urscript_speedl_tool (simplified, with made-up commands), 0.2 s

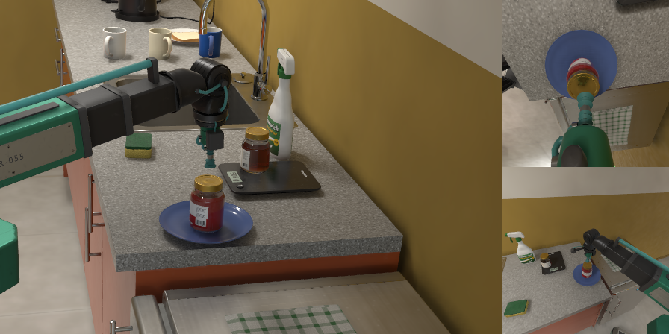R -33 687 1583, 5 100 4, 93 -6 35, 40. Camera 831, 3 40 92, 100 -7 0

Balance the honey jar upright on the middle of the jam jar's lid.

speedl(in_tool([0.091, 0.081, -0.153, -0.55, 0.19, -0.09]), a=5)
rq_move(0)
